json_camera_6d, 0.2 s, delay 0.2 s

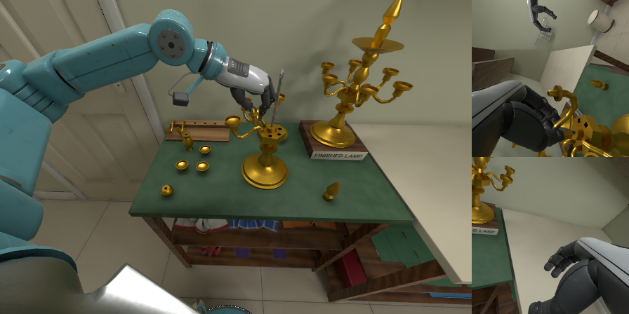R 452 62 210, -9 62 78, 76 -47 45, 52, tips 15 13 124, 24 80 125, 6 80 125. L 54 -116 422, 31 35 88, -94 1 33, 2, tips 16 -37 124, 24 -54 125, 7 -55 125. Base. Camera 489, 0 -69 -72
{"right": {"position": [0.452, 0.062, 0.210], "rotation": [-0.644, -0.634, 0.427, 0.760, -0.468, 0.452], "gripper": 0.052, "thumb": [0.015, 0.013, 0.124], "index": [0.024, 0.080, 0.125], "middle": [0.006, 0.080, 0.125]}, "left": {"position": [0.054, -0.116, 0.422], "rotation": [-0.103, 0.936, -0.336, -0.944, 0.014, 0.328], "gripper": 0.002, "thumb": [0.016, -0.037, 0.124], "index": [0.024, -0.054, 0.125], "middle": [0.007, -0.055, 0.125]}, "base": [0.000, 0.000, 0.000]}

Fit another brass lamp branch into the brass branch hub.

{"right": {"position": [0.452, 0.063, 0.210], "rotation": [-0.644, -0.635, 0.427, 0.760, -0.467, 0.452], "gripper": 0.052, "thumb": [0.015, 0.013, 0.124], "index": [0.024, 0.081, 0.125], "middle": [0.006, 0.080, 0.125]}, "left": {"position": [0.079, -0.084, 0.429], "rotation": [-0.116, 0.925, -0.361, -0.933, 0.023, 0.358], "gripper": 0.000, "thumb": [0.016, -0.051, 0.119], "index": [0.023, -0.049, 0.123], "middle": [0.006, -0.048, 0.122]}, "base": [0.000, 0.000, 0.000]}
